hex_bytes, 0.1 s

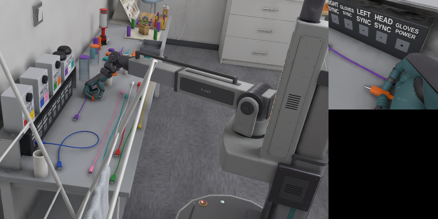R -258 876 1629, 7 87 -49, -99 0 -14, 0, tips 17 37 104, 19 56 103, 7 32 75, -8 29 69, -17 30 59. Base. Camera 874, 5 48 88, 99 -10 0

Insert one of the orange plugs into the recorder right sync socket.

81F7FE7CD800800800FFF7FA7DB82A7FD8198288008008008008027F37FE8007F1800800800
